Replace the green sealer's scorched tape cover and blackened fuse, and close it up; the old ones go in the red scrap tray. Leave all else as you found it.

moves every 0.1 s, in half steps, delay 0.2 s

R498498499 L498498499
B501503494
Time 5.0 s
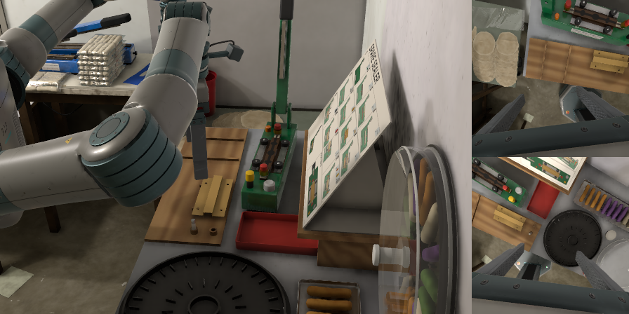C532 R476647484500600500517500402128e462594401 L456666609500600500517500402128e391611662

B505512480
B510524462
B515534448
B517539439
B518539438
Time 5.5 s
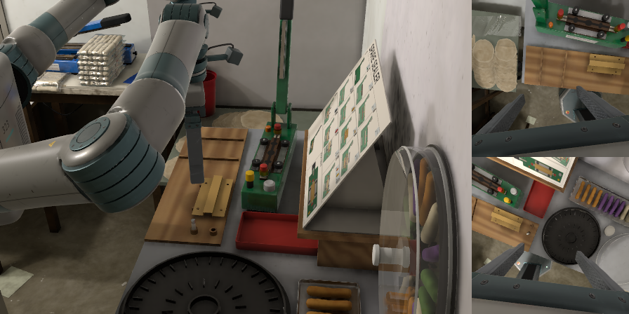C532 R475647480500600500507500400128e454594400 L468665606500600500508500400128e409611666

B516535443
B512527455
B507516472
hold
hold
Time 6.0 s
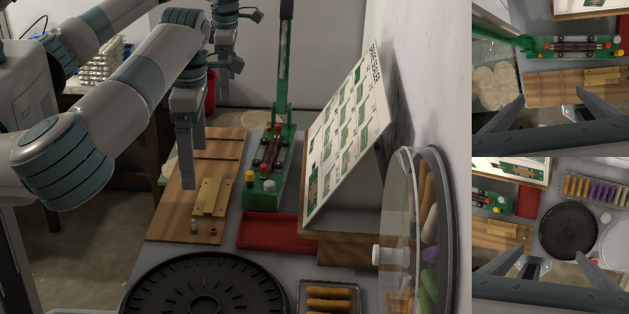C532 R475647475500600500489500401128e439594399 L491666601499600500489499401128e442611669

hold
hold
hold
hold
hold
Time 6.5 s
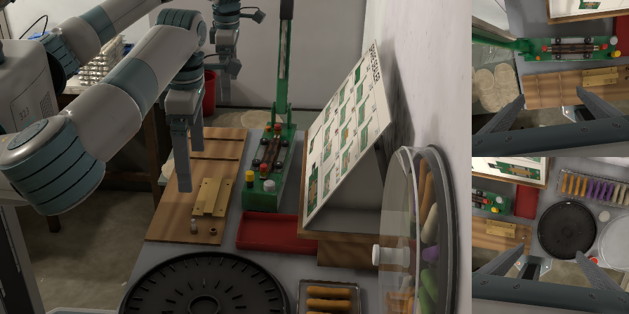C532 R474647474500600500489500401128e439594399 L490666600500600500489500401128e442611669

hold
R493498463 L511510468500492500460
R490498428 L525522438502484500460
R487500402 L542536405502478500460
R488502398e442526436 L549542384502478500460
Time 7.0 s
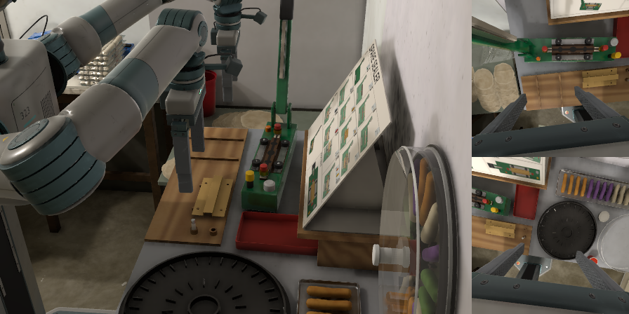C532 R474647471500600500489500401128e436595395 L492667597500600500493500400089e446611666

R489500426 L551546378500478498460e589494403
L551548378500476498484
L550554382498476499500
L549564391498476499500
L538574414500476498500
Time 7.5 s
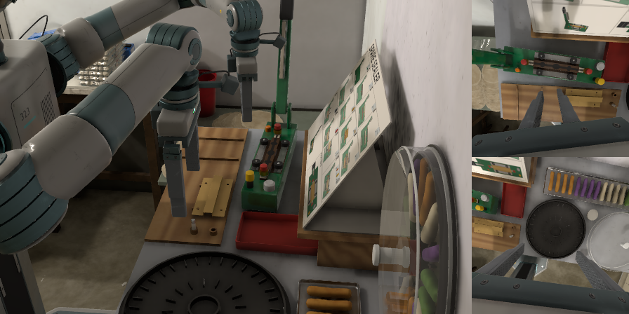C532 R473647457500600500489500401128e428598387 L503677572499600501510501400033e463610647

L525578438500478498500
L512558468500484498500
L503530487
hold
hold
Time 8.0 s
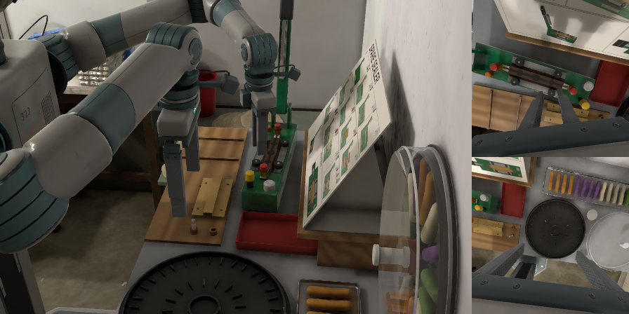C532 R473647457500600500489500401128e428598387 L509690560499600501523501403033e472616636

hold
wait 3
R496498501 L496496501
hold
hold
hold
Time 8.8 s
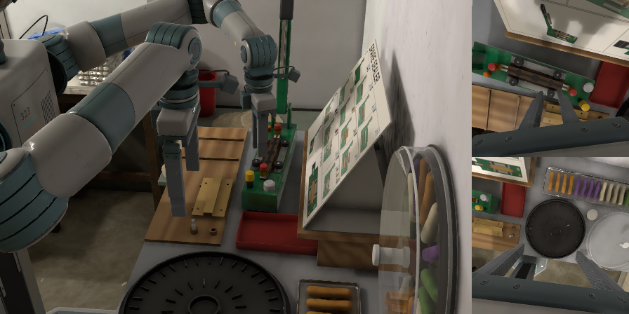C532 R472647457500600500489500401128e428598387 L508690560500600500523500403033e472616636

L489504499500484500500e500498500
L481512497500468498500e500498500
L481520497500456498500e500500500
R496498501 L487526497500454500500
L496532499498452500500
L498532500498454500500
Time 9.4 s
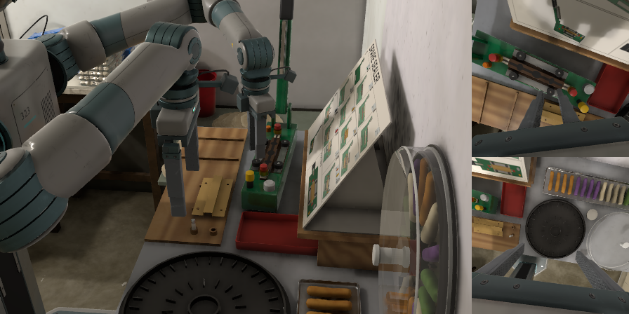C532 R472647457500600500489500401128e428598387 L506693559500600500540500408033e472615636

L498528500500466500500
L496520501500482500500
hold
hold
R498498500
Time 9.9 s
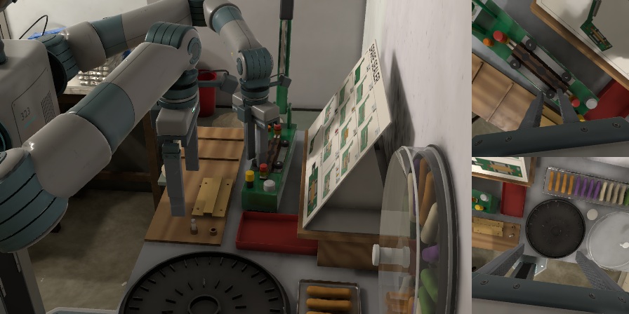C532 R472647457500600500489500401128e428598387 L506699559500600500561500421033e472618636

hold
hold
L499498502
L499496502500500500476
hold
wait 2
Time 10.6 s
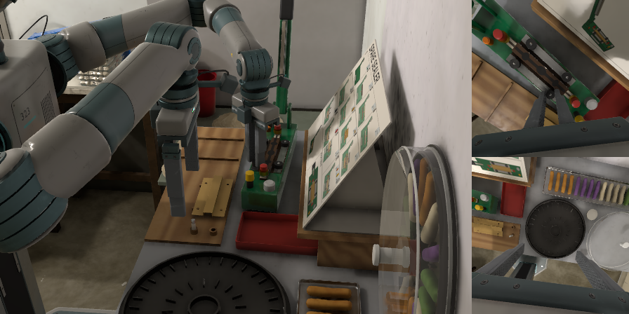C532 R472647457500600500489500401128e428598387 L506699559500600500561500421021e472618636

L499496502500494500500
L499496502500454500500
L499496502500410500500e501492496
L499496502500374500500
L499496502500360500500
L499496502502356500500e502486491
L499496502502356500500
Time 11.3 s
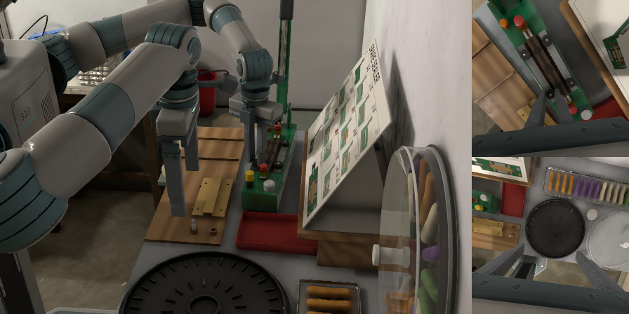C532 R472647457500600500489500401128e428598387 L506699559500600500591500459021e472617636

L497496503500356500500
L497496503500356500500e500486494
L497496503500356500500
L497498503500356500500
L496498501500354500500e501484489
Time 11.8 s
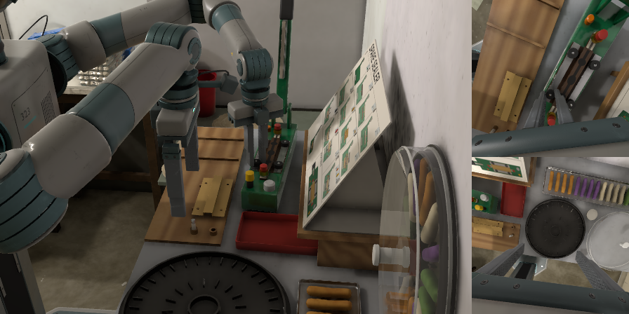C532 R473647457500600500489500401128e428598387 L506699559500600499583500556021e472614636

L496498501500354500500
L496498501500354500500
L496498501500356500500
L496498501500356500500e501482489
L496498501500356500500
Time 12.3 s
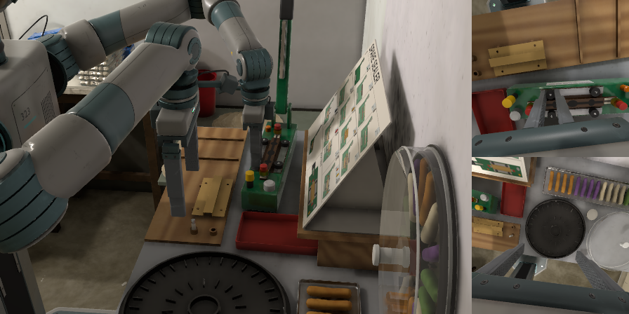C532 R472647457500600500489500401128e428598387 L506699559500600500494500600021e472611635

L496498501500356500500
L496498501500356500500e499480490
L496498501500356500500
L496498501500364498500
L496498501500402498500
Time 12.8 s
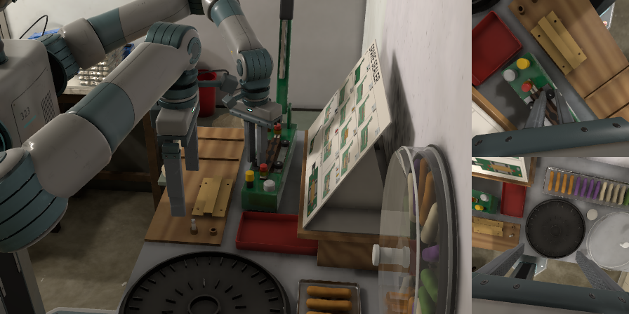C532 R472647457500600500489500401128e428598387 L506699559500600500411500546021e471606633

L496498501500446498500
hold
hold
hold
hold
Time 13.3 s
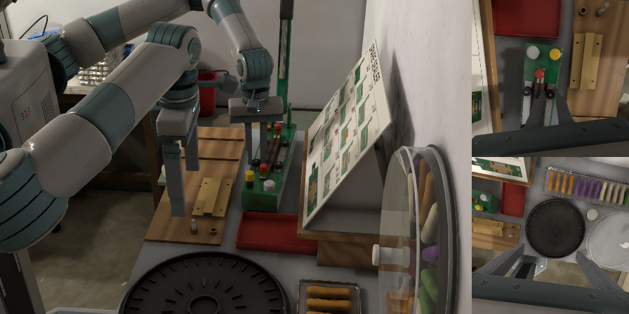C532 R472647457500600500489500401128e428598387 L506698559500600500400500494021e471605632

L498498500500502498510
L498498500500502498509
hold
hold
L498498500500524500500
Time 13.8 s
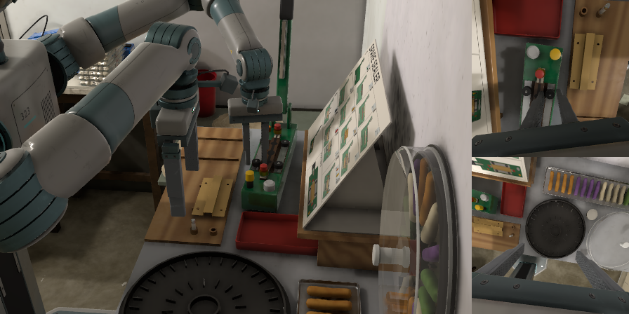C532 R472647457500600500489500401128e428598387 L506698559500600500400500494030e471605633

L498498500500568500500
L498498500500608500500e504516501
L498498500500632500500
L498498500500642500500
L498498500500644500500
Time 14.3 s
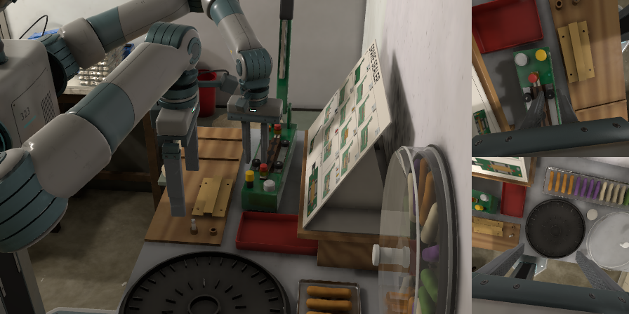C532 R472647457500600500489500401128e428598387 L506698559500600500409500542030e471607633

L498498500500644500500e504520501
L498498500500644500500
L498500500500644500500
L498498500500644500500
L498498500500644500500e504518501
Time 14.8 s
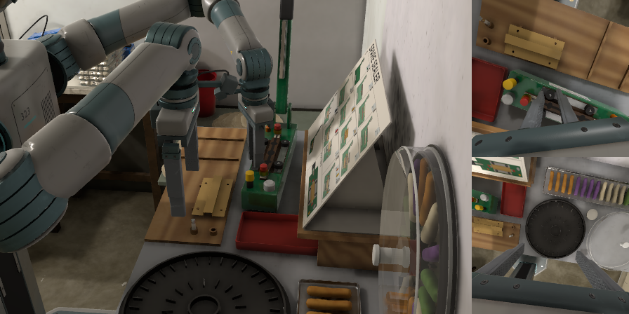C532 R472647457500600500489500401128e428598387 L506698559500600500490500599030e472611635

L498498500500644500500
L498500500500644500500
L498498500500642500500e504514499
L498498500500642500500
L498498500500644500500
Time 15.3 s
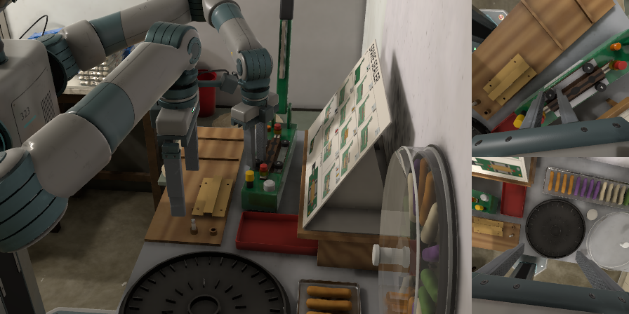C532 R472647457500600500489500401128e428598387 L506698559500600500580500560030e472614636

L498500500500644500500e504516499
L498498500500644500500
L498498500500644500500
L496498501500644500500e503512497
L498498500500644500500
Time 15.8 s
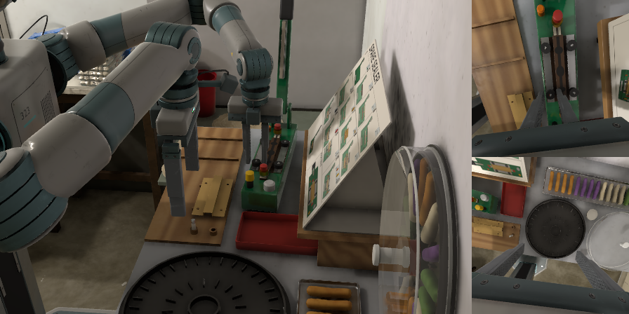C532 R472647457500600500489500401128e428598387 L506698559500600500593500463030e472617636

L498498500500644500500
L498498500500644500500e503510497
L498498500500644500500
L498498500500644500500
L498500500500642500500
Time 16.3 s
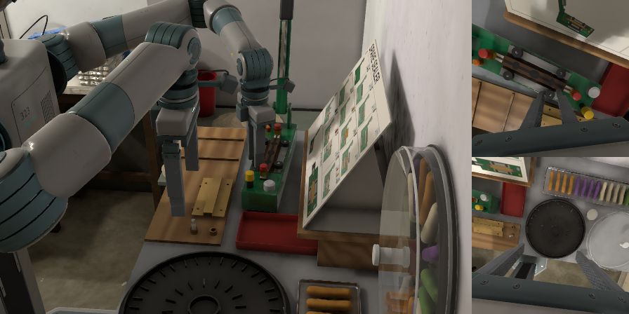C532 R472647457500600500489500401128e428598387 L506698559500600500515500401030e472619637

L499500502502642500500e502510500
L499498502500644498500
L498498500500620500500
L496498501500576500500
hold
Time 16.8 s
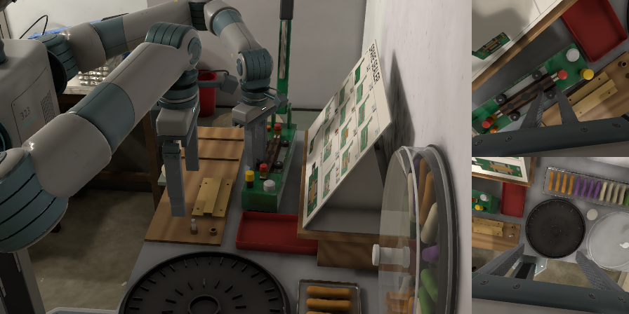C532 R472647457500600500489500401128e428598387 L506698559500600500425500434030e472621637

L498498500
hold
hold
L498498500500500500479
hold
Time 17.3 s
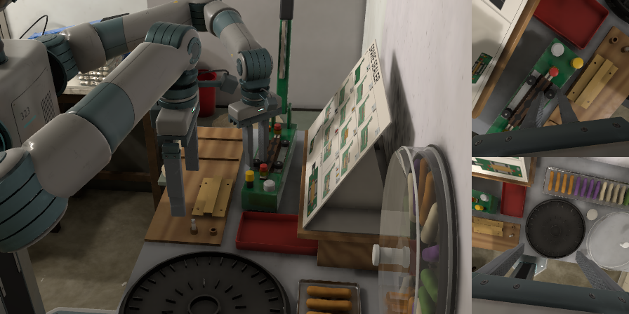C532 R472647457500600500489500401128e428598387 L506698559500600500416500446030e472622637

hold
hold
L498498500500492500500
L498498500500454500500e502492493
L498498499500410500500
L498498499500376500500
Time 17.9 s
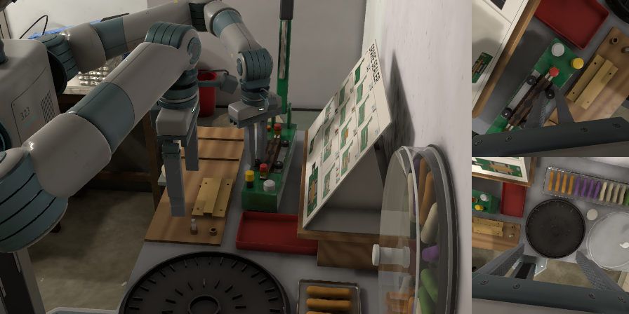C532 R472647457500600500489500401128e428598387 L506698559500600500420500440021e472622637

L498498500500362500500
L498498500500358498500e501492496
L498498500500356498500
L498500500500356498500
L498500500500356500500e501490496
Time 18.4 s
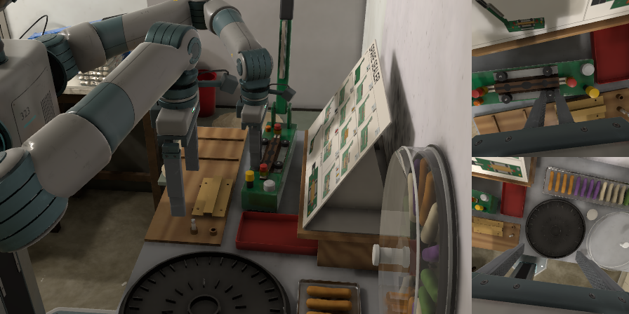C532 R472647457500600500489500401128e428598387 L506698559500600500501500400021e472620637

L498500500500356500500
L498500500500356500500
L498500500500356500500e500486494
L498500500500356500500
L498500500500356500500
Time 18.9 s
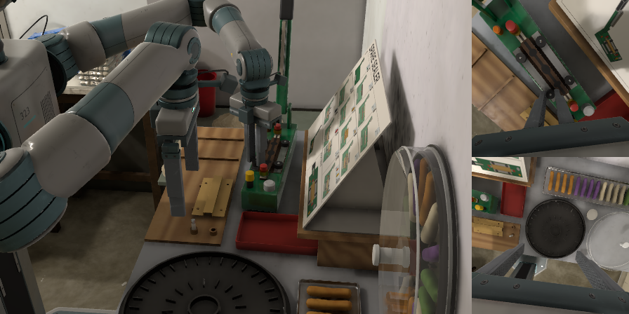C532 R472647457500600500489500401128e428598387 L506698559500600500586500450021e472617636

L498500500500356498500
L498500500500358498500e501490496
L498500500500358498500
L498500500500356498500
L496500501500356500500e500486494
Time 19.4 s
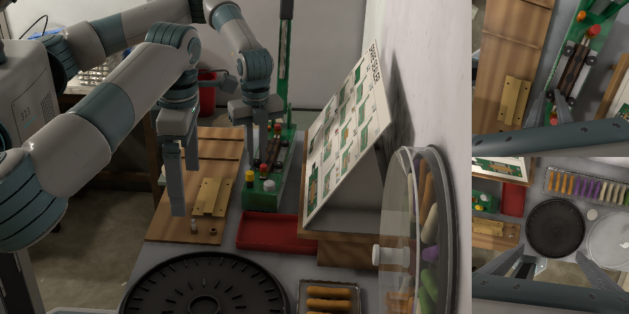C532 R472647457500600500489500401128e428598387 L506698559500600500588500548021e472614635

L496500501500356500500
L496500501500356500500
L496500501500356500500
L496500501500356500500e500484492
L496500501500356500500
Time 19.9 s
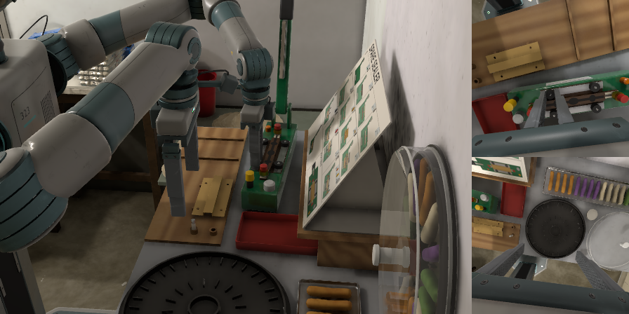C532 R472647457500600500489500401128e428598387 L506698559500600500504500600021e472612635

L496500501500356500500
L496500501500356500500
L496500501500356500500e501482487
L496500499500356500500
L498500499500364500500
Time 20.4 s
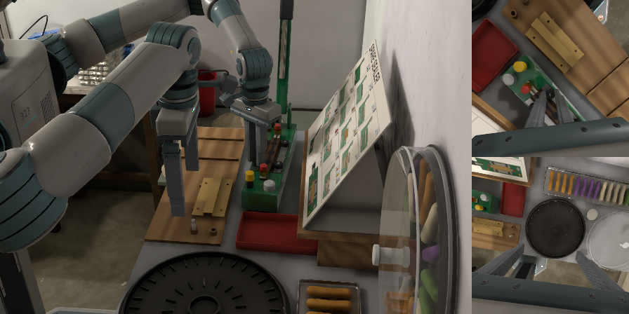C532 R472647457500600500489500401128e428598387 L506698559500600500416500555021e471608634

L498500499500402500500
hold
L498500499500480500500
hold
hold
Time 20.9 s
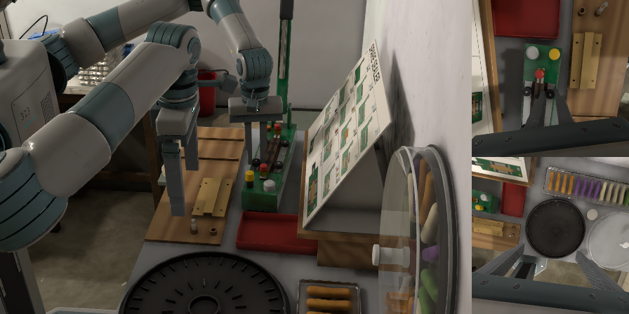C532 R472647457500600500489500401128e428598387 L506698559500600500400500494021e471605633

hold
L498500499500502500510
L498500499500502500509
hold
hold
L499498502500524500500
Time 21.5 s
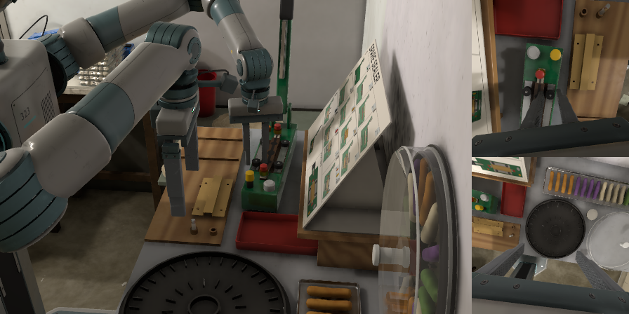C532 R472647457500600500489500401128e428598387 L506699559500600500400500494030e471606632

L499498502500568500500e502508501
L499498502500610500500
L498498500500634500500
L498498500500642500500
L498498500500642500500e503522505
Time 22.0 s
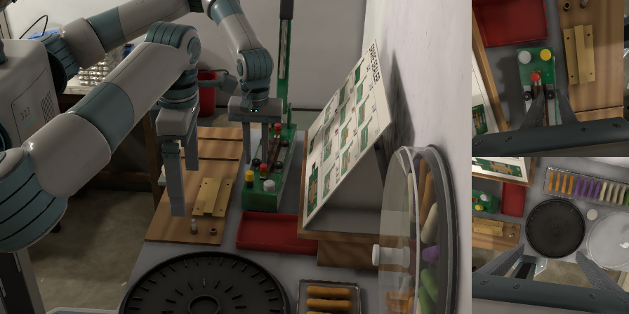C532 R472647457500600500489500401128e428598387 L506698559500600500406500533030e471607633

L498498500500644500500
L498500500500644500500e503518503
L498500500500644500500
L498498500500644500500
L498498500500644500500e502514501
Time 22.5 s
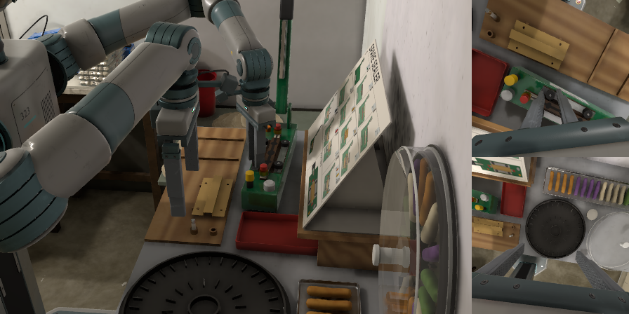C532 R472647457500600500489500401128e428598387 L506698559500600500479500598030e472611634

L498498500500644500500
L498498500500644500500
L496498501500644500500
L498498500500644500500e504514499
L498500500500644500500
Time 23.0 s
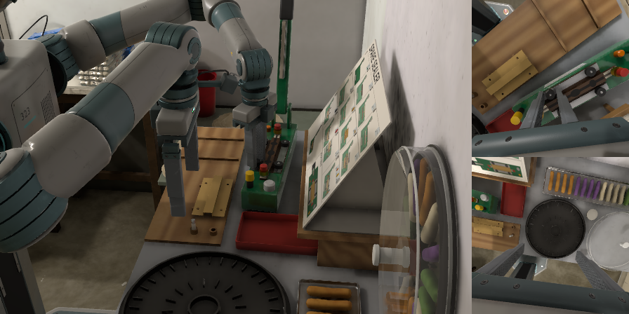C532 R472647457500600500489500401128e428598387 L506698559500600500573500568030e472614636

L498498500500642500500
L498498500500642500500
L498498500500644500500e503512497
L498500500502644500500
L498498500502644500500
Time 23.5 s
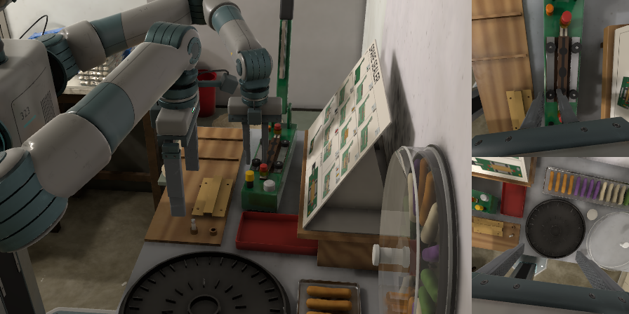C532 R472647457500600500489500401128e428598387 L506698559500600500596500472030e472617636

L498498500500644500500
L498498500500644502500e503512497
L498498500500644500500
L498498500502644500500
L498498500500644500500
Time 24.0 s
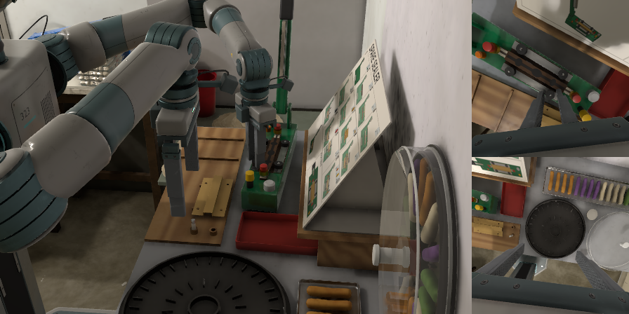C532 R472647457500600500489500401128e428598387 L506698559500600500525500403030e472619637

L498500500500644500500e503510497
L498498500500644500500
L498498500500618500500
L496498501502576500500
hold
